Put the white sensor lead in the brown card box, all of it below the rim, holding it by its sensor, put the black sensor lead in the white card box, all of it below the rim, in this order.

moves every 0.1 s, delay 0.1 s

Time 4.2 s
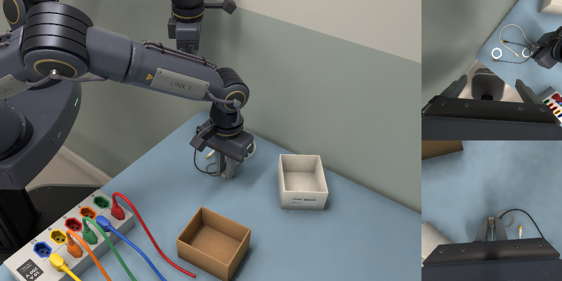C542 R507666403500600500419500558015e442569380 L487623447500600500497500400110e428544494

hold
hold
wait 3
R501499499500499500500
R503499498501497500500
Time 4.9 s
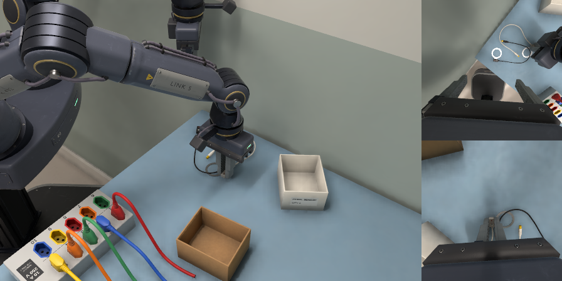C542 R507666403500600500419500558011e442569380 L487623447500600500497500400110e428544494

R506499495501495499500
R508499492500493499500
R510499491500491500500
R511499491500490500500
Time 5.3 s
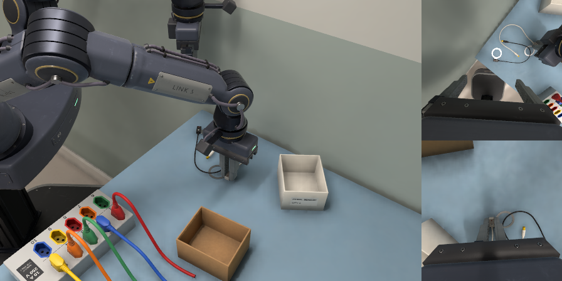C542 R510666401501600500415500553011e443571379 L487623446500600500497500400110e428544494

R510499490500490500500
R509499491500491500500
R507499493500493499500
R504499496499496499500
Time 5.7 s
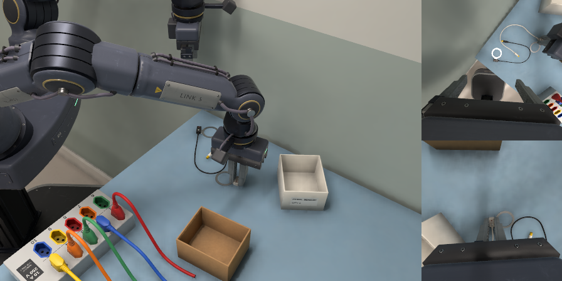C542 R514666397500600501408500540011e445575378 L487623446500600500497500400110e428544494

R501499498499498500500
R500499500
hold
hold
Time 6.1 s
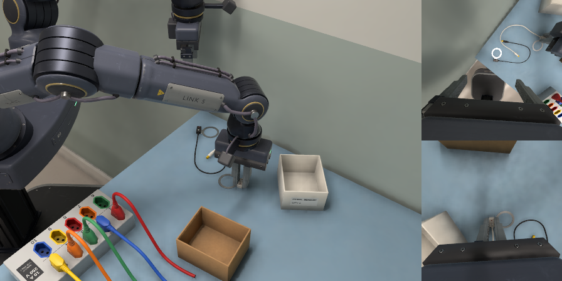C542 R516666395500600500407500536011e445576378 L487623447500600500497500400110e427544494

R499492503
R497484507
R493471514
R488460519500499500500e489478502
